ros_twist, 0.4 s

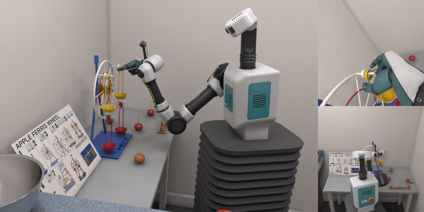R 526 -385 393, 88 -31 -35, -34 -94 -2, 30, tips 15 15 124, 15 78 125, 6 43 74, -10 41 65, -21 39 59. Base. Camera 615 1146 738, -18 -93 -34, -98 17 4

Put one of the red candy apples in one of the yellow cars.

twist: {linear: {x: -0.074, y: 0.016, z: 0.016}, angular: {x: -0.05, y: 0.08, z: 0.02}}
gripper: {position: 0.011}
thumb: {thumb_x: 0.000, thumb_y: 0.031, thumb_z: 0.000}
index: {index_x: 0.000, index_y: -0.031, index_z: 0.000}
middle: {middle_x: 0.000, middle_y: 0.000, middle_z: 0.000}
ring: {ring_x: 0.000, ring_y: -0.002, ring_z: 0.003}
little: {little_x: 0.000, little_y: 0.000, little_z: 0.000}
cmd_vel: {linear: {x: 0.000, y: 0.000}, angular: {z: 0.000}}
